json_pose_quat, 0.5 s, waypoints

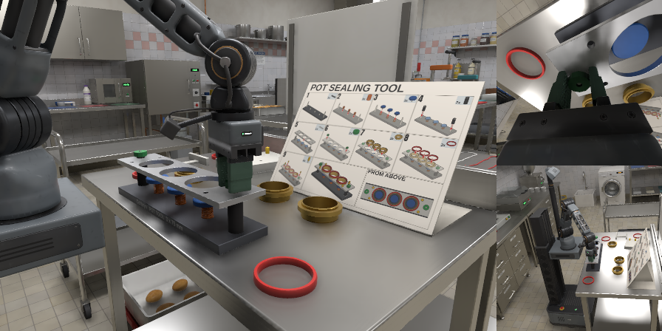R 342 -314 109, 0 0 -100, 20 98 0, 30. Base. Camera 24 -754 273, 60 76 -24, 78 -62 -1
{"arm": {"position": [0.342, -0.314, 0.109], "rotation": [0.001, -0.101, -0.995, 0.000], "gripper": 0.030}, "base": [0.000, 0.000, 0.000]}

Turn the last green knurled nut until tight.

{"arm": {"position": [0.343, -0.313, 0.110], "rotation": [0.001, -0.297, -0.955, 0.000], "gripper": 0.045}, "base": [0.000, 0.000, 0.001]}
